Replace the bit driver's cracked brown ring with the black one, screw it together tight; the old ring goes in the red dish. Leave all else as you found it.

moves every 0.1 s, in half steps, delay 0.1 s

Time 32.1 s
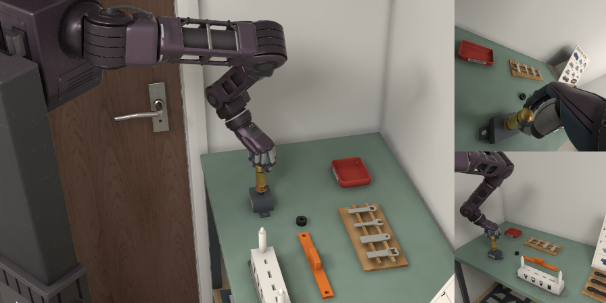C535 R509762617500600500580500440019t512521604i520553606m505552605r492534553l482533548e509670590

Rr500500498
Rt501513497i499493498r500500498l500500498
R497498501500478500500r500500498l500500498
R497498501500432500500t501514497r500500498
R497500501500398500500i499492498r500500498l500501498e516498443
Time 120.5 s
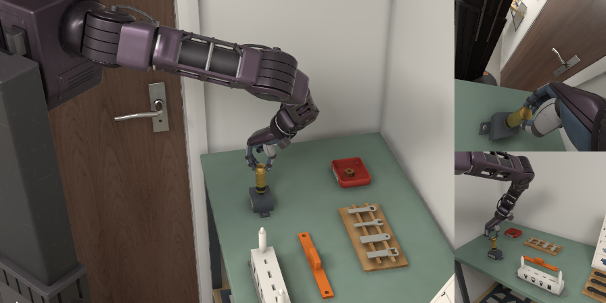C535 R509763617500600500417500556016t511524604i521554605m505551604r492535547l482535543e512672563

R495498496500578500500
R495498496500564500500
R495498497500558500500
R495498497498558499500
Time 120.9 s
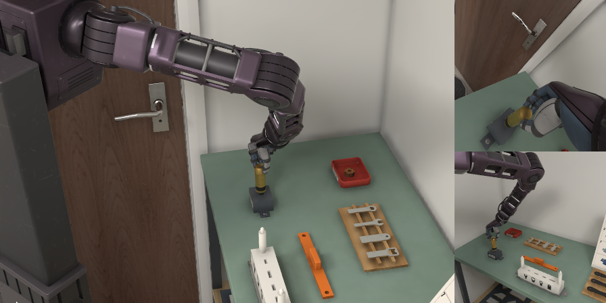C535 R509763616499600500466500594016t511524604i521554605m505551604r492535547l482535543e512668554

R494498499498558499500e508476517
R495498497501558498500
R495498496499558497500e498504490
R495498497498560499500e494516484
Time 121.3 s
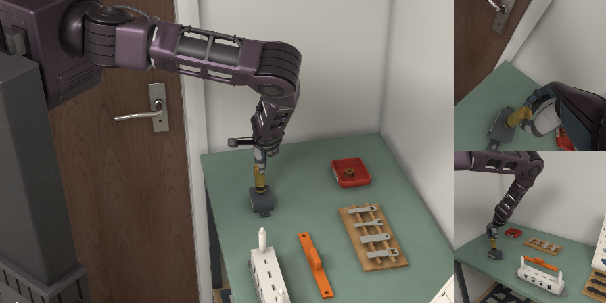C535 R509763616500600501507500600016t512524604i521555605m505551604r492535547l482535543e513664556

R496498498498558499500t507524491i496483494r500501500e491526481
R496498498500556500500e489532482
R496498498500558500500
R496498500498558499500
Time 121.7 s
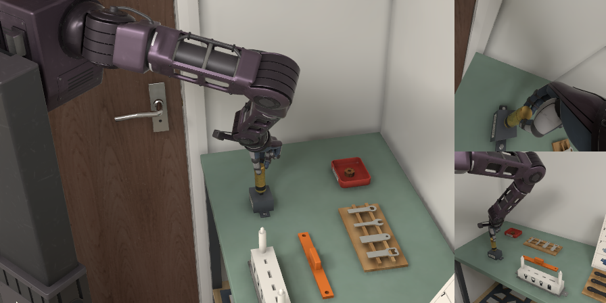C535 R509763616500600500549500587016t513524604i519555605m505551604r492535547l482535543e511669552

R495498502498560499500m500492497
R495498502499558497500
R495498502501558498500
R496498500500558500500e498520532
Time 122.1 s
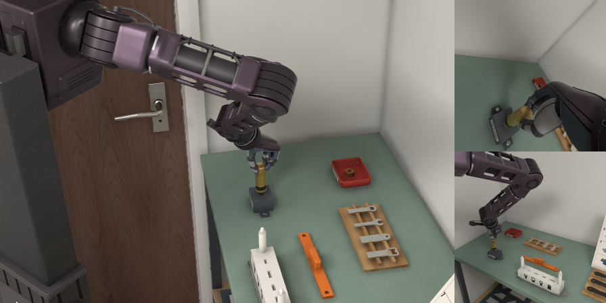C535 R509763616500600500580500559016t512524604i519555605m505551604r492536547l482535543e510674555

R495498502500560500500e500514542
R496498503498558499500
R495500502498558499500e499510546
R494498504500548500500e505490560
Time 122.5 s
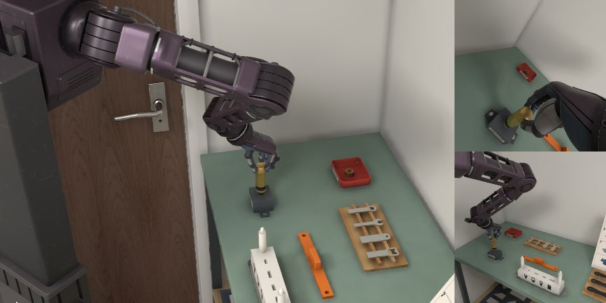C535 R509763616500600500598500521016t509524604i519555605m505551605r492536547l482535543e510678563

R495498506500534500500e508476559
R497498505498524499500e506476549
R497496505498520499500t512522491i499483493e503480541
R497496505501518498500e502484534
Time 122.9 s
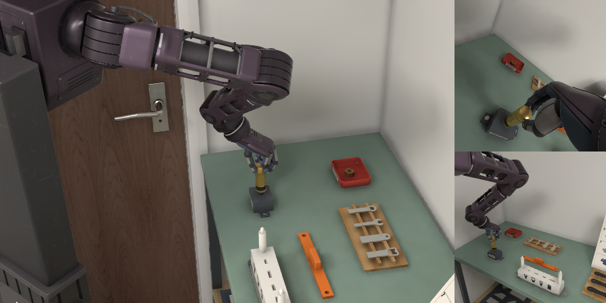C535 R508763615499600500600501493013t507526603i519555605m505549604r492536547l482535543e511675574

R497496505501518498500e501484531
R499496506500520500500t514522491i497483493e500486529
R499496506500520500500e499488526
R498496508501520498500t514520491i496481492m500498499
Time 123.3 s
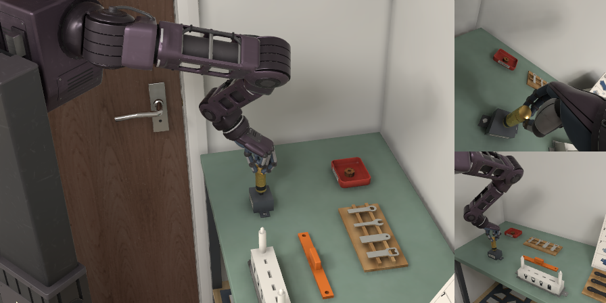C535 R508763615500600500598500479010t508528603i521554605m505546603r492536547l482535543e511672580

R499496511501518498500m500501500e497494521
R499496511500518500500t514522491i495477491m500499501e498490523
R502496510500518500500t514520492i496478492m500495498e498492519
R502496510501528498500e495494524
